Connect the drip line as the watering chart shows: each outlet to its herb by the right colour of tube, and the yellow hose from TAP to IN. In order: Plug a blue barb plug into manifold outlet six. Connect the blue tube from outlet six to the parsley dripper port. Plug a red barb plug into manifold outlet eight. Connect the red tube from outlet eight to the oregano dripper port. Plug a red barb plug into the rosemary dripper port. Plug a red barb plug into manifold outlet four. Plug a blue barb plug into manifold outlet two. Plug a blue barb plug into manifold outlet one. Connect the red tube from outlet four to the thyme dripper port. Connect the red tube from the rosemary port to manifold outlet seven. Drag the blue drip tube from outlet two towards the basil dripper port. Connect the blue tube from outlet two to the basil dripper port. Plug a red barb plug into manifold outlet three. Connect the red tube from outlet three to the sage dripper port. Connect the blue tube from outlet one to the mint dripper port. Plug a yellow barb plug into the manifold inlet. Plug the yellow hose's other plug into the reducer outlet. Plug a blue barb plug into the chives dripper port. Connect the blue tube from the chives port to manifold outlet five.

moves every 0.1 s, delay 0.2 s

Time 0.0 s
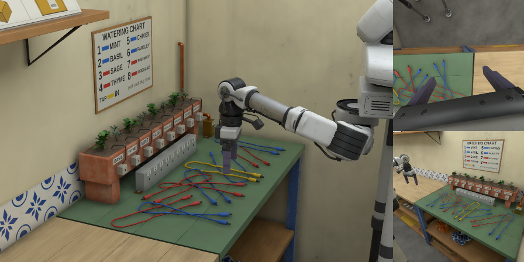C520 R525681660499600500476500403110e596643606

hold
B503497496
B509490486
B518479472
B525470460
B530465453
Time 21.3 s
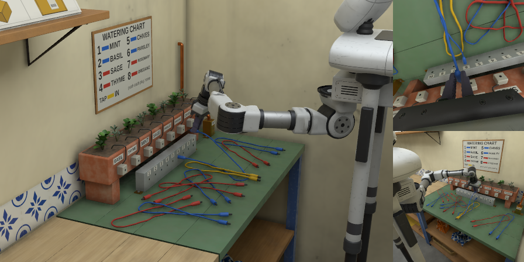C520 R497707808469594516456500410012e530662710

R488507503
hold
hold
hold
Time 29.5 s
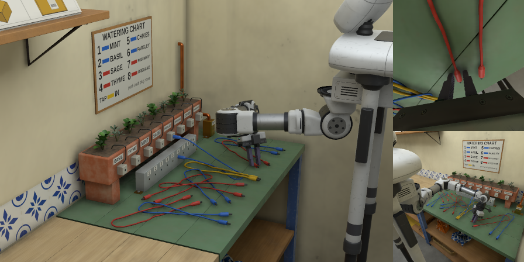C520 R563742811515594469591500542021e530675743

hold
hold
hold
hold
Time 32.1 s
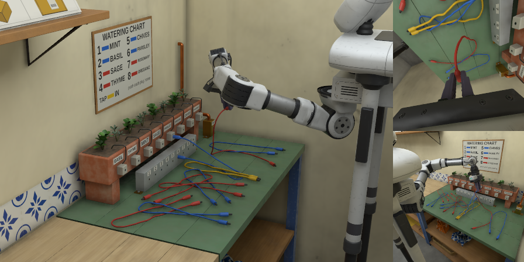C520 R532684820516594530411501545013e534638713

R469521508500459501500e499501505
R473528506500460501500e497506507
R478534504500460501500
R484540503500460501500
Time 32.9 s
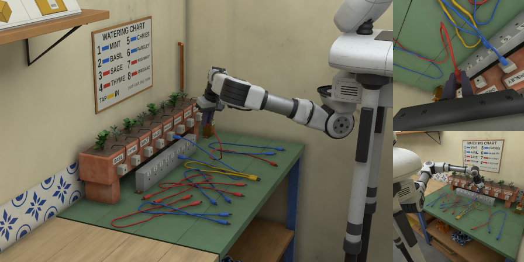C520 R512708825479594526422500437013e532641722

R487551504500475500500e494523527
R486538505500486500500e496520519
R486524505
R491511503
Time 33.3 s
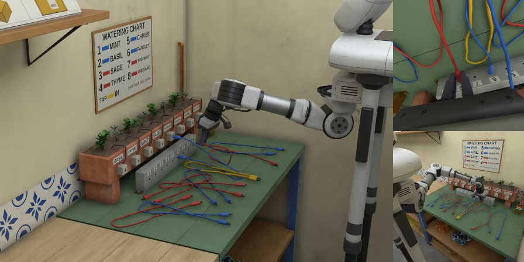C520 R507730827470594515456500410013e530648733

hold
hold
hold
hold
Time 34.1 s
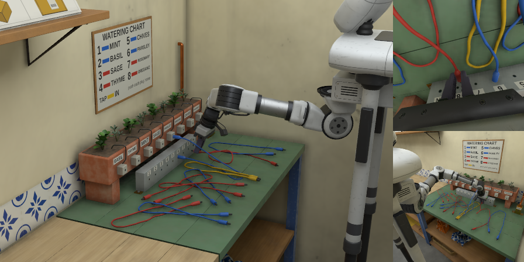C520 R504734828469594514458500409013e530650734

hold
hold
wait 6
R496501509501499502500
R493501516502498503500
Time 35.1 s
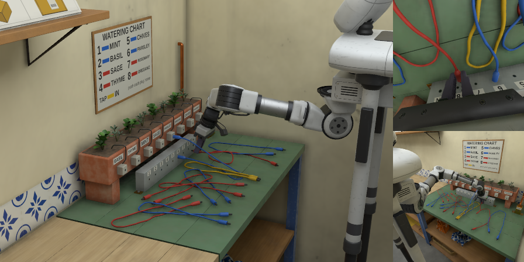C520 R504734828469594514458500409013e530650734

R493501514
R493500506
R493499502500500501500
R493499503
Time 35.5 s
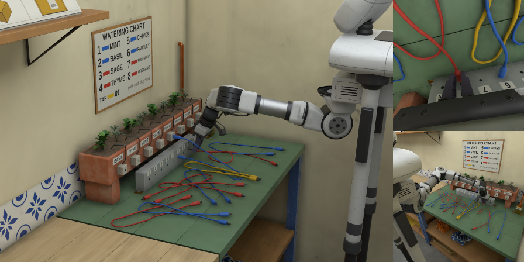C520 R502734833467593515459501409013e530652738

R493500504
R491500504
R489500505e500501506
R488500505e501499504
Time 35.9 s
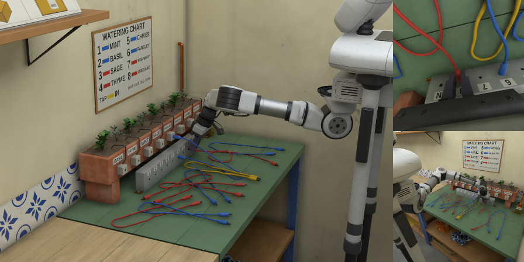C520 R500734834467593515460500408013e530653739

R489500505
hold
hold
R497500501
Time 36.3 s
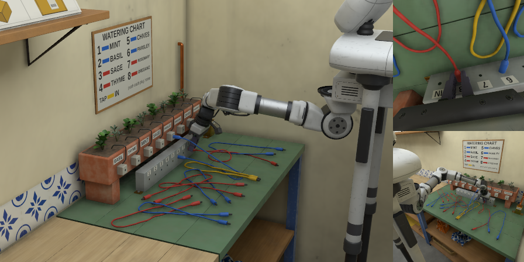C520 R498734834468594514460500409013e531653741

R501500500
R502500500
hold
hold
R501500500500500500510
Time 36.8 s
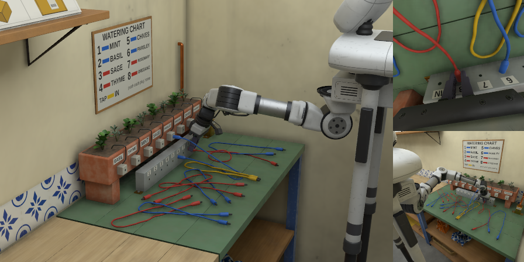C520 R498734834466593515460500409013e530653740

R500500500500500500508
hold
hold
hold
hold
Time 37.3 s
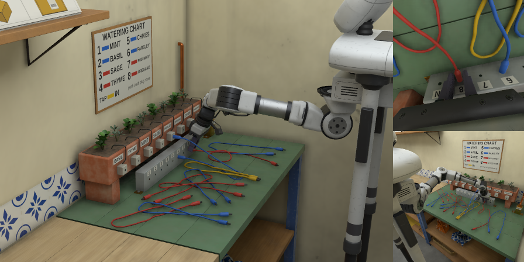C520 R499734834466593515460500409023e530653740

hold
hold
R505490499
R512481496500502500500
R524479493500513500500
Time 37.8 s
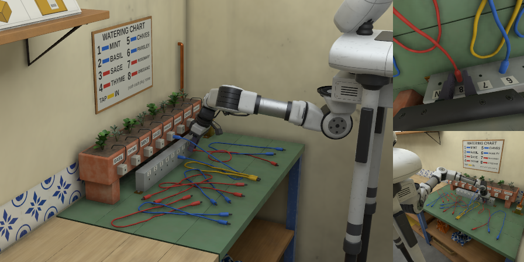C520 R499734834466593515460500409021e530653740

R534485490500525499500e501485472
R538491491500534499500e501490469
R537496493499538499500e500498471
R534500494499540499500e500504473
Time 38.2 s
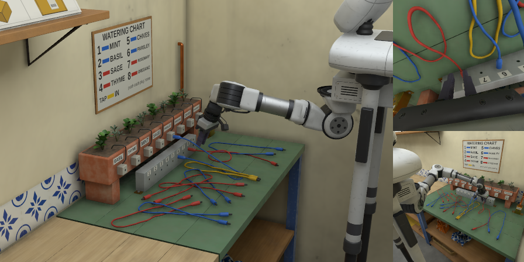C520 R511726830472593525434500425021e531646729

R531500495500541498500e500507476
R529500495500541498500
R528500495500541499500
R527501496500541499500e498517489
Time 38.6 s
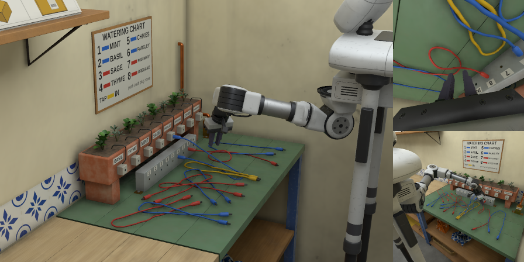C520 R524725828490593535404500473021e530649719

R526501496500541499500e498516494
R526500496500541500500
R525500495499540500500
R525500496499540499500e497517509
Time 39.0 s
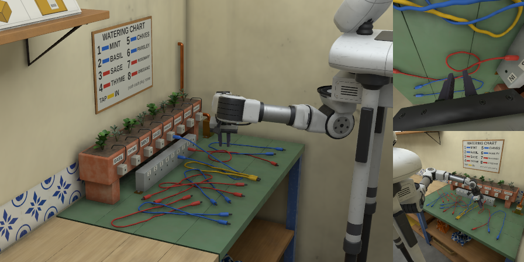C520 R535726826511593535405500530021e529656716

R525500496500541499500e498512512
R525500496500541500500e498510514
R524500495500541500500e498510517
R524500496500541500500e498507521
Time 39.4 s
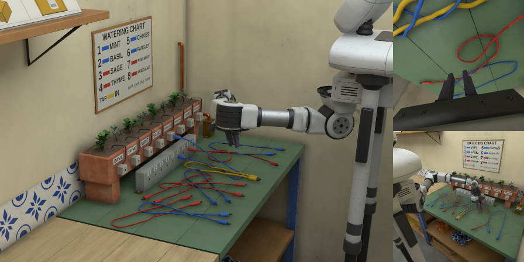C520 R545726823527593523437500577021e529662720

R525502495500540500500e499506524
R526501495500540500500e499506524
R526501495500540500500e500505525
R527501495500541500500e501503528
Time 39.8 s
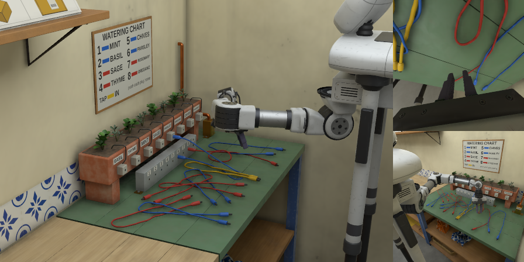C520 R556726821535594504489500599021e528665729

R529504494499541500500e502502528
R530502495500540500500e503501529
R532504494500539500500e504502529
R533506494500537500500e504502526
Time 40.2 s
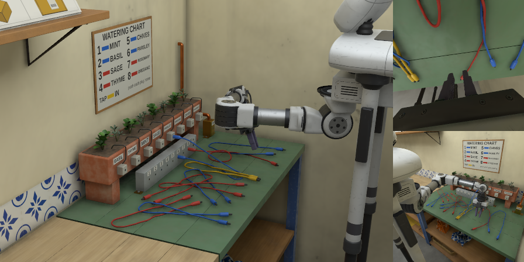C520 R567727819530594484546500589021e529666740

R532509494500533500500e505503526
R527509495500523499500e504504518
R520510496500512500500e502504512
R511507497500505500500
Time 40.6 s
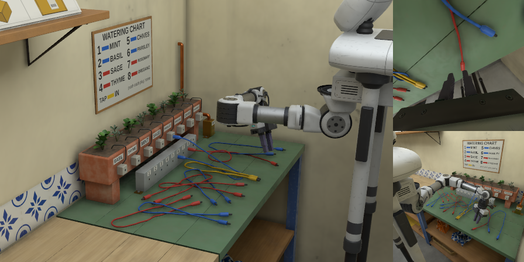C520 R580730816520594473581500559021e531667750

hold
hold
hold
hold
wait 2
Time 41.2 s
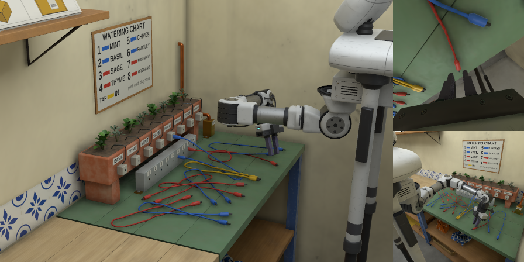C520 R583732815519594472583500556021e532668751

R501507500
R501515499
R501520499
R501520499
R501517499e501506502
R500513499
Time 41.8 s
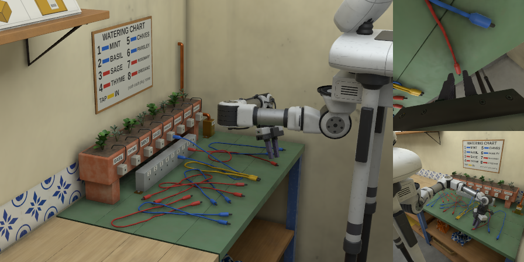C520 R583738815519594472583500556021e532672751

hold
R500502500500500500500
hold
R500500500500500500479
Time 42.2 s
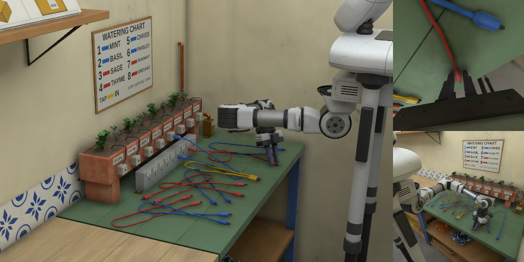C520 R583742815519594472583500556021e532673752

hold
hold
hold
hold
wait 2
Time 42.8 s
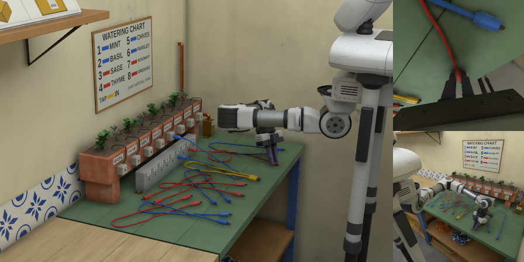C520 R583742815519594472583500556013e532673752

hold
hold
hold
R499488501
R498474501500498500500
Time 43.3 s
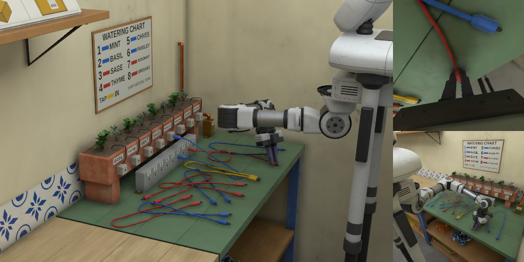C520 R583742815519594472583500556012e532673752

R496456501500487500500e496478490
R494445501499474500500
R493440501500464500500e496469474
R493443501500460500500e497469469
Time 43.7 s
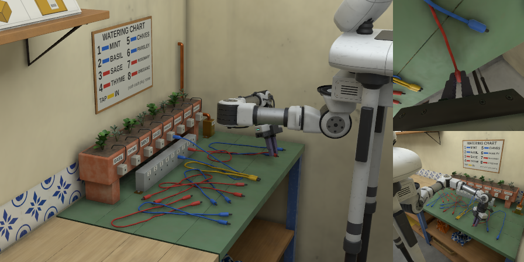C520 R582726815524594475572500570012e531665747

R491447502500459500500e499469468
R489451502500458500500e501472468
R484457502500458500500e503473468
R480462503500459500500e505473468
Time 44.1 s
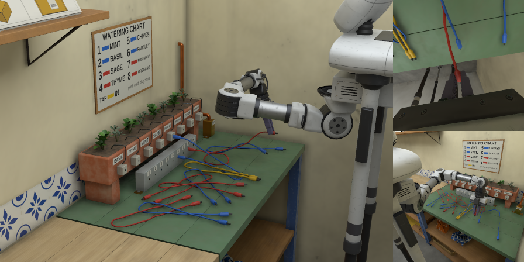C520 R578704816533594493522500598012e530652734

R474467504500459500500e507473470
R470472504500458500500e508476471
R466478504500458500500e509477473
R463483504500459501500e507486477
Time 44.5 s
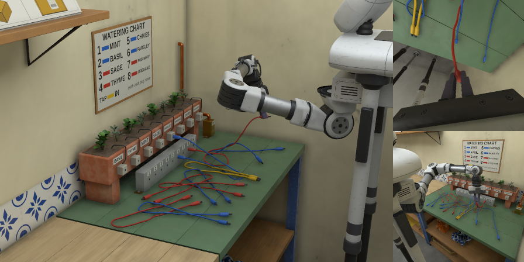C520 R568690817532594513463500593012e532642721

R461488505500459501500e505493482
R461492505500458500500e503500486
R460496505500458500500e502500489
R460498504500459501500e501500494
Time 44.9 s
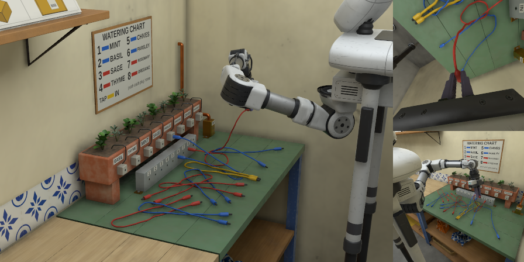C520 R553684820520594528417500556012e534638713

R459500504499459501500e501498498
R458502505500458501500e500500502
R457504505500458501500e499500507
R456506505500458501500e499497511
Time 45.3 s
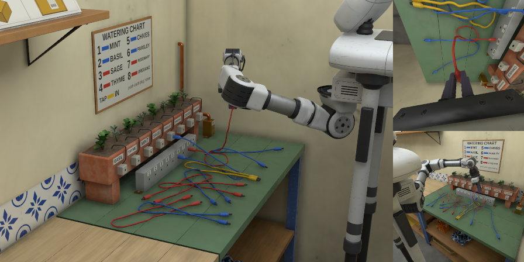C520 R536684822501594534400500500012e534638712

R455510505499458501500e496504516
R455516505499458501500
R459528504500458501500
R464540503500460502500
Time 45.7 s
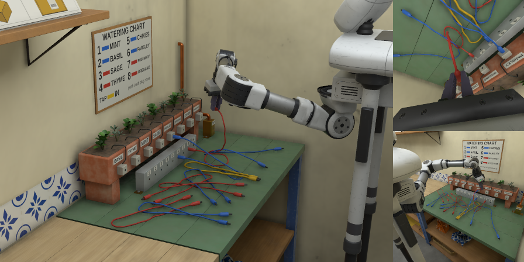C520 R517688825482594528417500444012e533639718

R471549504500466501500e495512525
R475550505500473501500e495515524
R479539506500484501500
R483525506
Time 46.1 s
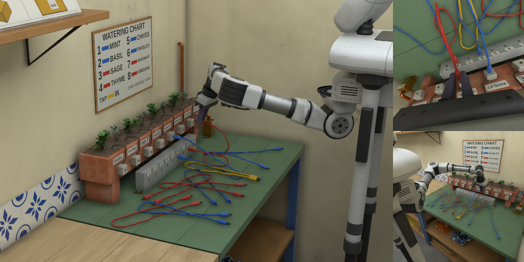C520 R504706827470594516454500411012e531643728

R490511504
hold
hold
hold
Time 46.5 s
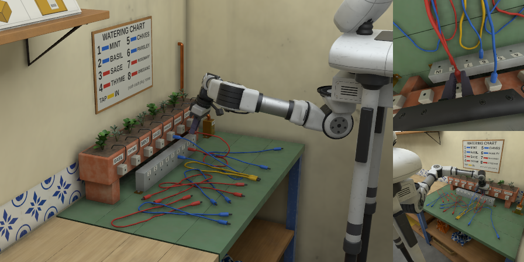C520 R499713829469594514459500409013e530648731

hold
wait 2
R496500508
R493500515500501501500
R492501513
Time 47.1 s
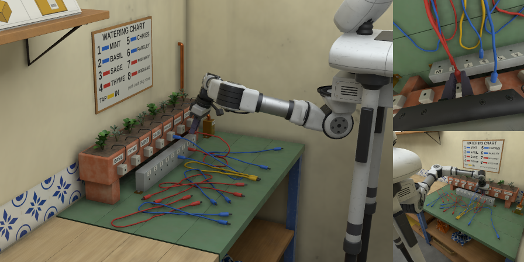C520 R499712830469594514459500409012e530648732

R494500506
R493500503
R493500503
R492500504
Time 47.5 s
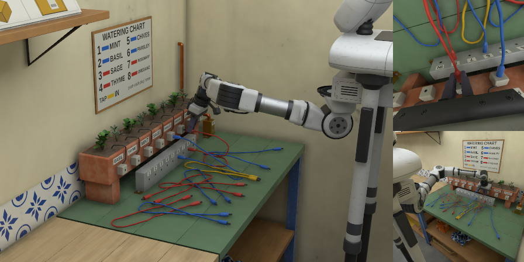C520 R496712833468594515458500409013e531649736

R491500504501500501500e500500505
R489500505e501498504
R489500505
R489500505
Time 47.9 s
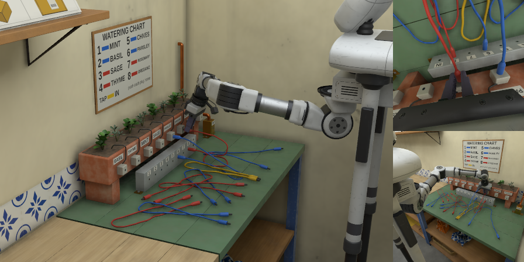C520 R494712834469594514458500409013e531649738

hold
hold
hold
R498500501
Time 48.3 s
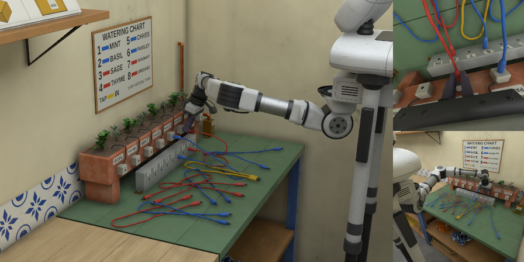C520 R493713835469594514458500409013e531650739

R501500500
R502500499
hold
hold
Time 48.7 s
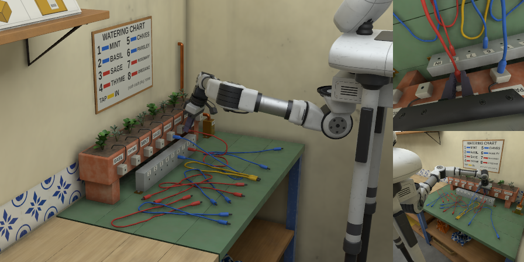C520 R493713835467593515458500409013e531649738

R501500500499500499510
R500500500499500499509
R500500500500500500500
R500500500
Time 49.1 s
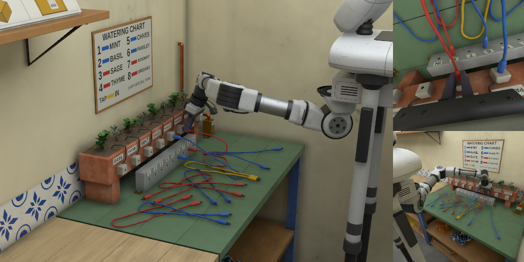C520 R493713835468594515458500409020e531649738

hold
hold
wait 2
R504490497
R507481490500501500500
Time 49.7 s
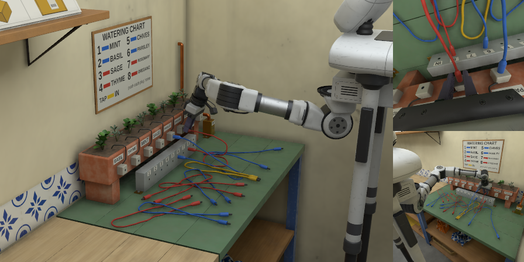C520 R493713835468593515458500409022e531649738

R511480472500508500500
R512488454500516499500e502490445
R508498441500525498500e505499429
R504505436500532498500e510508423
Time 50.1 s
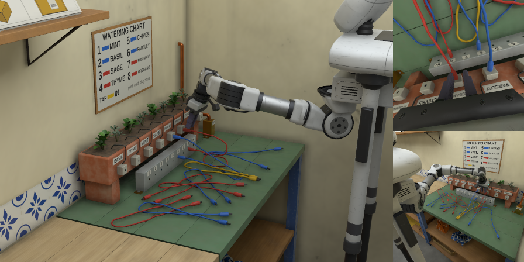C520 R497706824469593518448500414022e531645725

R501510435500537499500e514519425
R500510437500540499500e518523432
R499510439500541498500
R498510441500541498500
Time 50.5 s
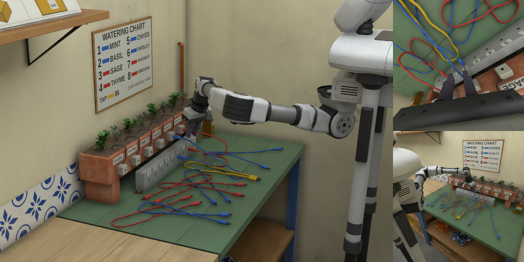C520 R497708798482594530414500449022e535651694

R498511443500540499500
R498512444500540499500e517523470
R498513443500541499500e514518478
R498515441500541499500e512518482
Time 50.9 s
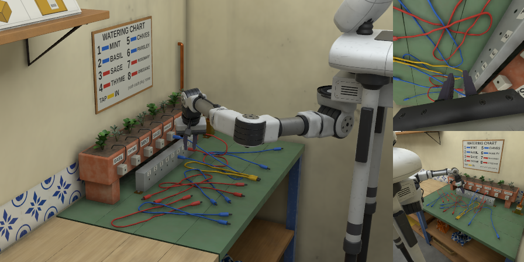C520 R495713774502594535400500504022e543663677

R498518439500540500500e512516484
R498522439500537500500e511516487
R499527444499532500500e509516490
R499529453499525500500e508514492
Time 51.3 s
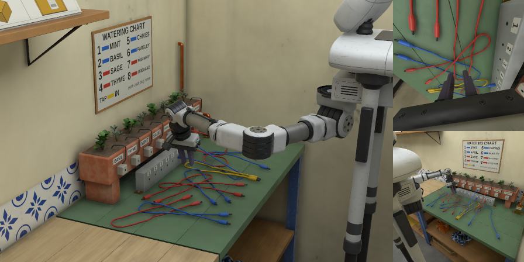C520 R494719752518594530414500551022e546668672

R499527467500516500500e506511494
R500521481500508500500
R500513492
hold
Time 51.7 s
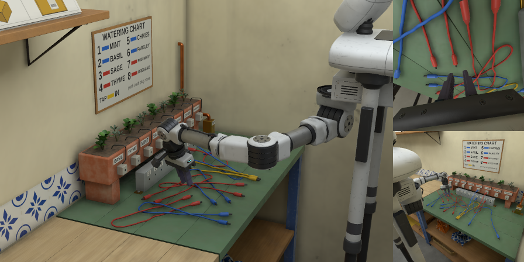C520 R493731735526594523434500575022e550675667

hold
hold
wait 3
R499507499500502500500
R498514499500503500500
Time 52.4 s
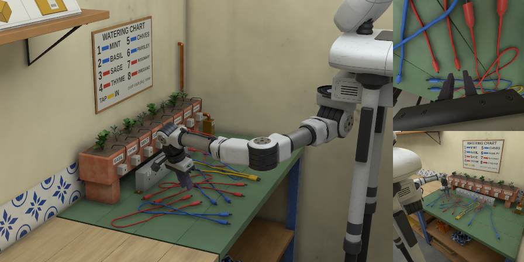C520 R493732734526594522435500576022e550675667

R498519499500503500500
R498519499500503500500
R499516500
R500512500e500504501
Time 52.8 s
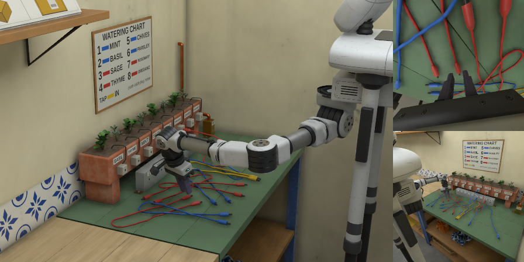C520 R492737734527594522437500578022e550678668

R500507500e500499500
hold
hold
R500500500500500500479
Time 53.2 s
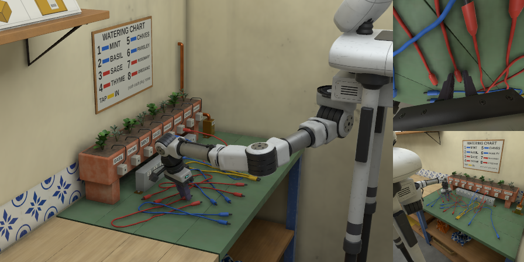C520 R492742734527594521438500579022e550680669

hold
hold
hold
hold
hold
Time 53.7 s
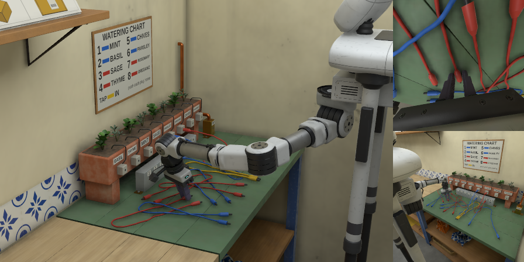C520 R492742734527594521438500579013e550680669

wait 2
R500488501
R501473503500499501500
R501456507500495501500
R502445511500491500500e501473496
